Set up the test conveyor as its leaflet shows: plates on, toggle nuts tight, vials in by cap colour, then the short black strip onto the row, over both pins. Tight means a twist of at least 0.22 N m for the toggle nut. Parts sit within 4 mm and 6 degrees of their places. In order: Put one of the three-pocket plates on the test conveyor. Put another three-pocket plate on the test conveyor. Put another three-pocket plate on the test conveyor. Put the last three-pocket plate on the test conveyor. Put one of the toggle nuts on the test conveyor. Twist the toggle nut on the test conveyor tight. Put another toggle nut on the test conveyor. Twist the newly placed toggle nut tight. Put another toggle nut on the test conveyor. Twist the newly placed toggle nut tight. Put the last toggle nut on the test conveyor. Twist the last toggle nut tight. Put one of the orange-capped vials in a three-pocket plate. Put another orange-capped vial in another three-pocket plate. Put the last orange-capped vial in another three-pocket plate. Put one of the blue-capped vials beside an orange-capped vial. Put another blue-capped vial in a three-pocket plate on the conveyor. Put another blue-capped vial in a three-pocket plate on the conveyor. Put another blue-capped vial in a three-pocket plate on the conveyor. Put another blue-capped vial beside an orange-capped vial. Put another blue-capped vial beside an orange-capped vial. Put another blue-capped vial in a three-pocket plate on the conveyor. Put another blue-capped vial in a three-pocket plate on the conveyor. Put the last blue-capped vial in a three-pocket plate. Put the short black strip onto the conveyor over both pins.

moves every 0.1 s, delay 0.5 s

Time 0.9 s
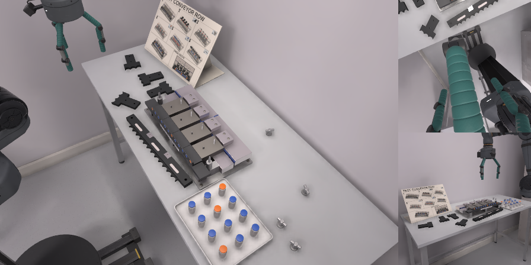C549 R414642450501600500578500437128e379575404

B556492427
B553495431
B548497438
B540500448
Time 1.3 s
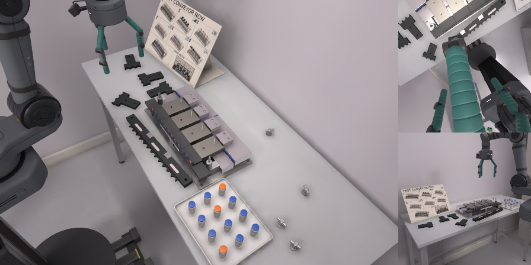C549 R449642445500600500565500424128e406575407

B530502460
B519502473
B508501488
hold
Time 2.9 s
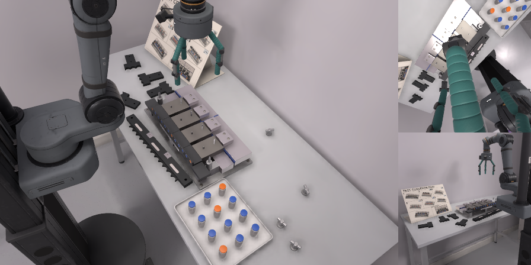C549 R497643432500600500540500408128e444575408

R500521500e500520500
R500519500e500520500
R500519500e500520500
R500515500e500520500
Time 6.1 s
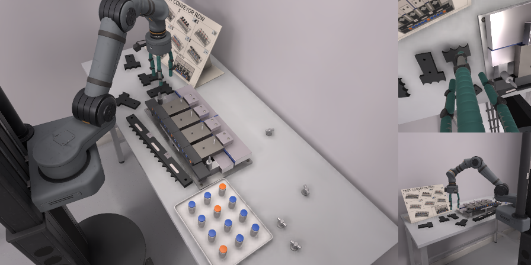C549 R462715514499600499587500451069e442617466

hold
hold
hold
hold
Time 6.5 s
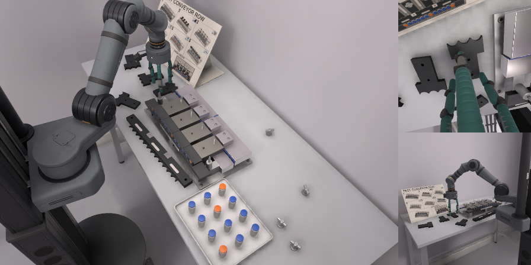C549 R461723516500600500589500454069e442620469

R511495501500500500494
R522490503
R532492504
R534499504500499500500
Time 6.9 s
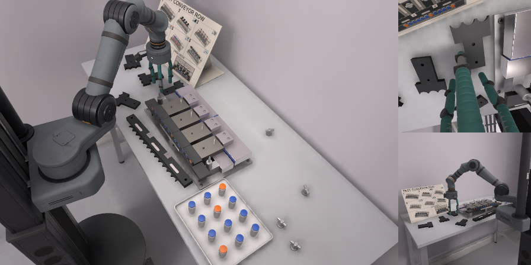C549 R461723516500600500589500454069e443620469

R530505503
R523507503
R512505502
hold
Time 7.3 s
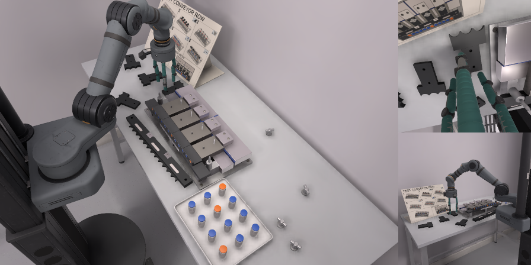C549 R469720517500600500589500454063e447622469

hold
hold
hold
R500511500
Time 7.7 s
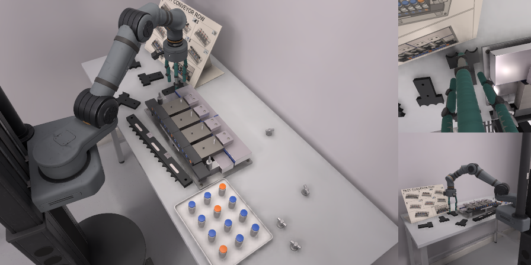C549 R479722518500600500589500455063e453628470

R499521499
R499519499
R500510500
R500503500
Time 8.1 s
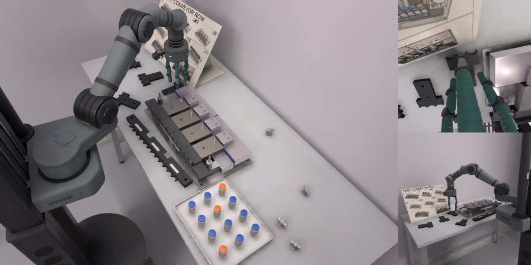C549 R479722518500600500589500455063e453627470

hold
hold
R500500500500499500460
R500500500500499500460
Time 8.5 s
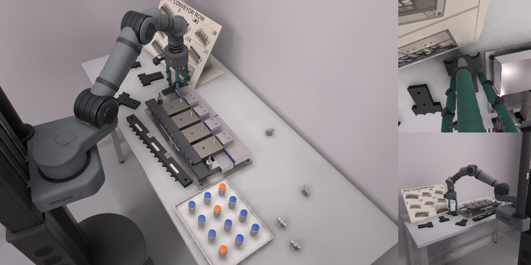C549 R479729518500600500589500455063e454630471

R500500500500500500460
R500500500500500500460
R500501500500500500490
R500501500500500500490
R500501500500500500490
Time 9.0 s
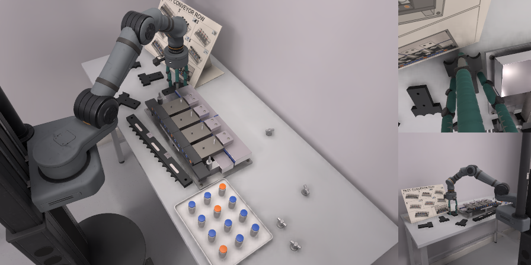C549 R479729518500600500590500456061e454630471

hold
hold
hold
hold
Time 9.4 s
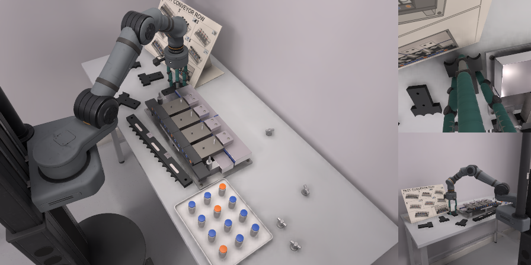C549 R479729518500600500590500456052e454630471

hold
R500484500500507500500
R500467499500514500500
R500457498500522500500
R499458496500529500500
R499462496499532500500
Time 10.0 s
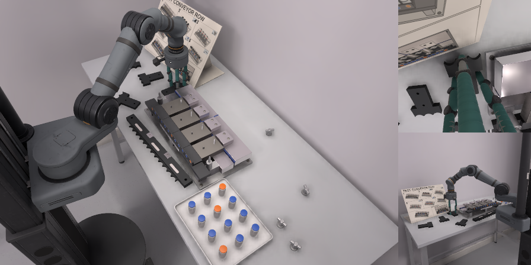C549 R479729518500600500590500456052e454630471

R499467494499532500500
R499470493500533500500
R499472491500533500500
R498474489499532501500
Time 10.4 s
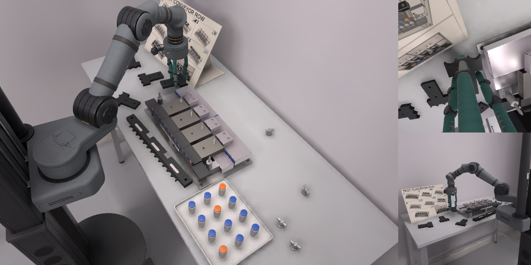C549 R479714517500600501572500430052e451623467

R498476488499532501500
R498478487500532500500
R498480484500532500500
R497483481499532500500
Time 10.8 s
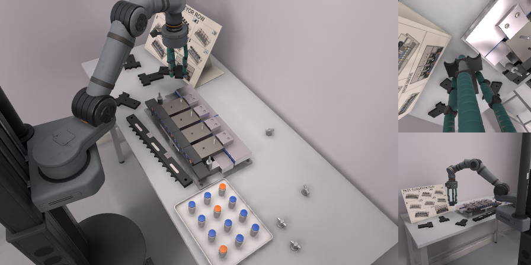C549 R478700514501600501531501405052e448617464

R497485479499533500500
R497488478499533500500
R496491476499532500500
R496496475499532501500
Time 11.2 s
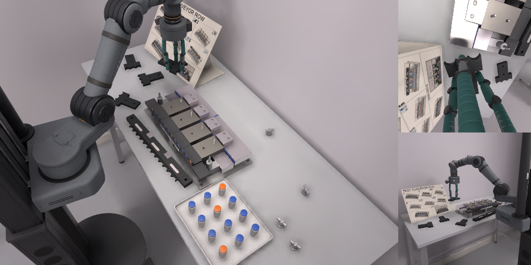C549 R477691508500600501483501401052e446612458

R496499475500533501500
R497502475500533500500
R496505474499532500500e485492488
R496508474499532500500
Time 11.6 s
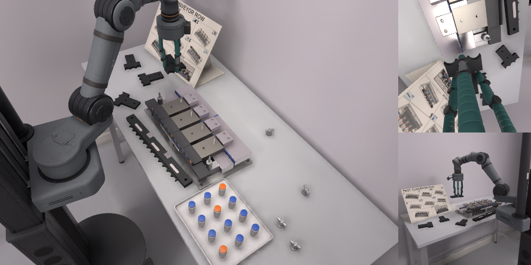C549 R476685498501600500439501421052e441606451

R495511474499533500500
R496513473499532500500
R497517473499532500500
R497522474499532500500
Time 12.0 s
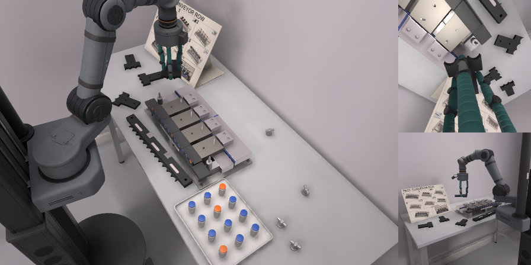C549 R475686487500600501409500459052e436601444

R496525476499532500500
R496527481500527500500
R498525487500520500500
R499515493499511500500
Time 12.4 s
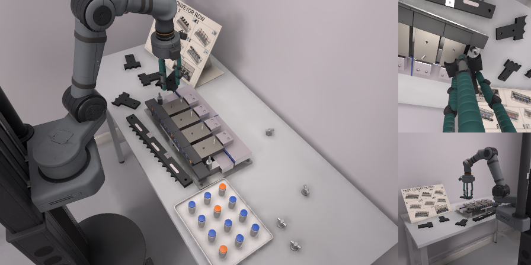C549 R473692476500600500400500507051e432599440

hold
hold
hold
R501500501
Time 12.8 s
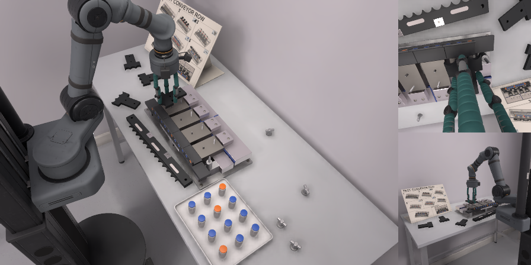C549 R471704468500600501411500545051e431599439

R502501502
R501502502
R500502501
R500503500
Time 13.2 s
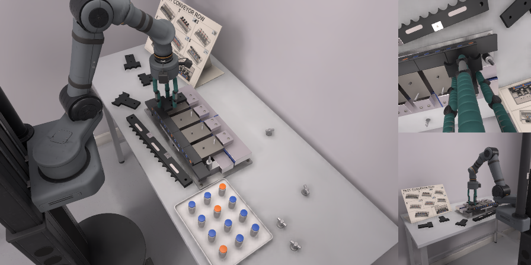C549 R471705467500600500412500548052e432599439

R500505499
hold
hold
hold
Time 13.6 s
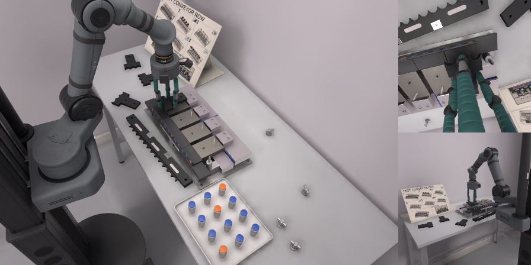C549 R472706468500600499412500548051e432600440

hold
hold
R500505500
R500510500
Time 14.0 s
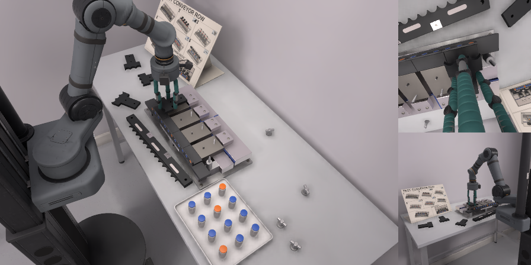C549 R472707468500600500412500548052e433600440

R500511500
R500508500
R500505500
R500503500
R500502500
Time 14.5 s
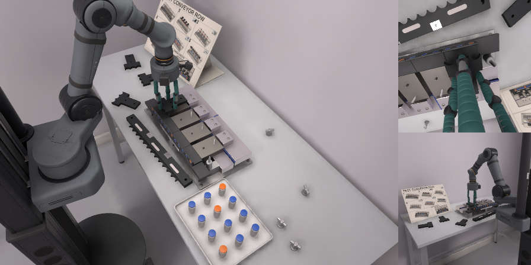C549 R472709468500600500412500548051e434601441

hold
hold
R500501500500500500510
hold
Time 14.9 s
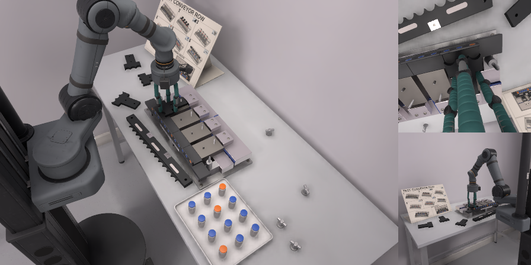C549 R472712468500600500412500548052e435601442

hold
hold
hold
hold
hold
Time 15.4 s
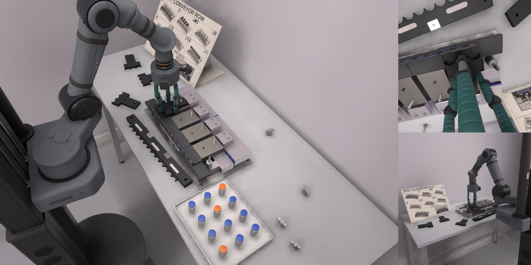C549 R472712468500600500412500548053e435601442

hold
R498483501500498500500
R493467504500495500506
R477463512500488500500
R460470521500481501500
R449483529500475501500
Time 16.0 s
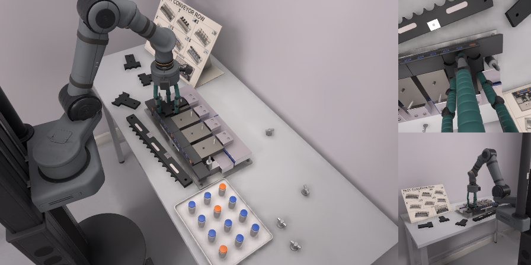C549 R472712468500600500412500548062e435601442

R445497530500472500500
R444508530500470500500
R445515529500469501500
R448523528500469501500
